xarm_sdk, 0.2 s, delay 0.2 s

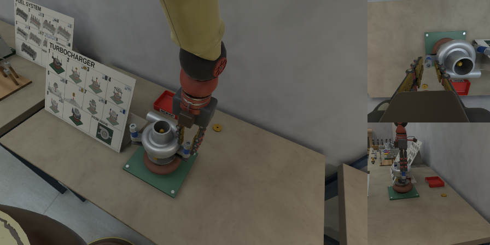R 415 -345 213, 0 -1 -100, 41 91 -1, 34. Base. Camera 115 -308 672, 63 -4 -78, 5 -99 9
arm.set_servo_cartesian([415.1, -345.3, 213.0, -179.5, 0.5, 155.8])
arm.set_gripper_position(217)
base.move(0.0, 0.0, 0.0)

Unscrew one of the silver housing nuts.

arm.set_servo_cartesian([415.2, -345.7, 213.2, -179.6, 0.4, 155.7])
arm.set_gripper_position(0)
base.move(0.2, -0.2, 0.0)
